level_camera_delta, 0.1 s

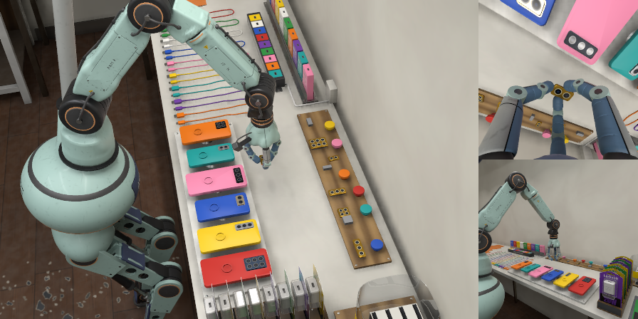R -8 1368 1322, 1 100 0, -17 0 99, 20, tips 0 -17 146, 17 9 146, -16 9 146. Base. Camera 1458, -4 72 70, 100 6 0

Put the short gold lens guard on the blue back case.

R471500456499500500485t500503499i495498498m505498498 B500500500
